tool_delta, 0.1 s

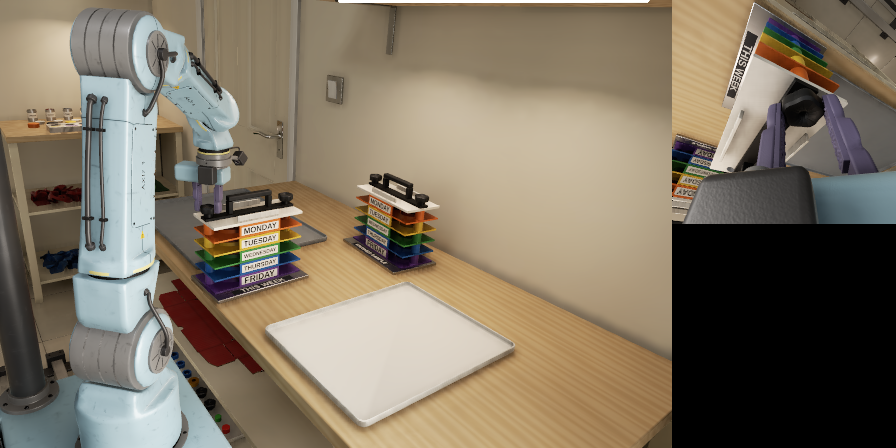R -229 355 987, 0 100 0, -98 0 19, 31. Base. Camera 546, 2 36 93, 100 -6 0

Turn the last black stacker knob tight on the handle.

R500500500500501500510
